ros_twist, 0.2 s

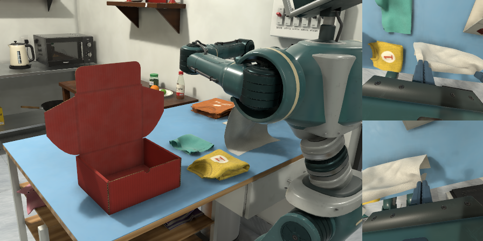R 380 -319 171, -14 0 -99, -3 -100 1, 2. L 408 -120 208, 1 1 -100, -7 -100 -1, 2. Base. Camera -428 869 570, 72 -60 -33, -63 -78 3

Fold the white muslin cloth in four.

right_twist: {linear: {x: 0.054, y: 0.001, z: -0.069}, angular: {x: 0.00, y: 0.00, z: 0.00}}
right_gripper: {position: 0.005}
left_twist: {linear: {x: 0.046, y: 0.004, z: -0.080}, angular: {x: 0.00, y: 0.00, z: 0.00}}
left_gripper: {position: 0.004}
cmd_vel: {linear: {x: 0.000, y: 0.000}, angular: {z: 0.00}}
